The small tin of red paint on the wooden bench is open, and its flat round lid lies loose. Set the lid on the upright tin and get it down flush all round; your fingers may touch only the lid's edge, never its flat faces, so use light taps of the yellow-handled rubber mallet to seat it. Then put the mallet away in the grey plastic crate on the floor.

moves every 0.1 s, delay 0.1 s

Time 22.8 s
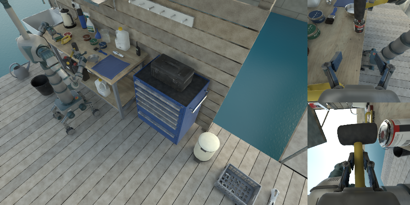C552 R274806679432501573501600499023e298824563 L218801732569558456446499416089e131817715

R498528498
R499506499
R499484501e512494502
R500464500e522489505
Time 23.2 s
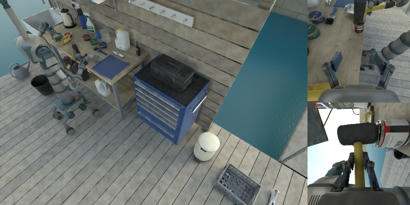C552 R274810679432499573499600501023e295826563 L218801732569558456446500416089e131817715

R500465499e516492504
R499484498e504498502
Re498502501
hold
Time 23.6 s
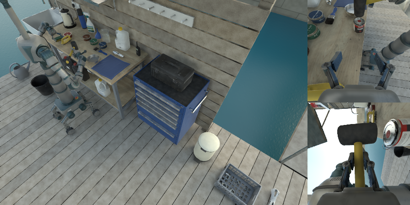C552 R274801679432500573500600500023e300823564 L218801732569558456446500416089e131817715

R500497499501500499500
R500494499501500496500
R500491498502500492500
R503487497503500486500
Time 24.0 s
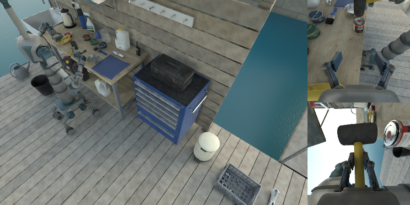C552 R274800679432504573506600501023e302822564 L218801732569558456446500416089e131817715

R507486497503500483500
R514489497503500481500
R522494496504501481500
R528497495504501481500
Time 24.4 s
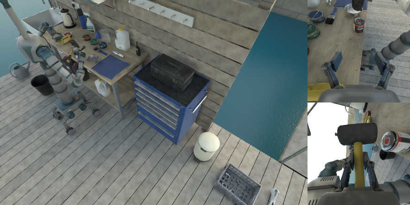C552 R281796678436521574536593504023e311815564 L218801732569557456446500416089e131817715

R531499495503500481500
R532500495503500481500
R532500495503501481500
R531500494503501481500
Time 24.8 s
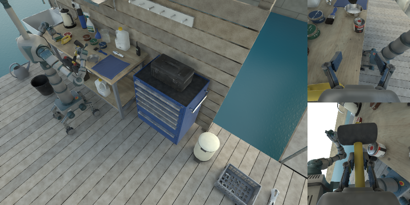C552 R294797677443534575558581507023e317808562 L218801732569558456446500416089e131817715

R531499494503501481500
R532499495504501481500
R531499495504500481500
R531499495503500481500
